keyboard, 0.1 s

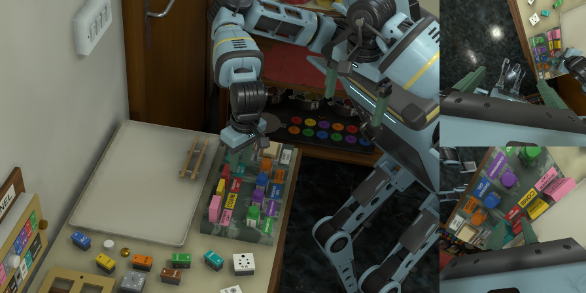R 82 1137 1286, -4 100 2, -73 -1 -68, 34. L 291 821 1111, -1 100 0, -68 -1 73, 110. Base. Camera 1255, 2 64 76, 100 -3 0

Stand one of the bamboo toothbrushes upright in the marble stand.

R> a10 f2 w14 i2 q10 j3
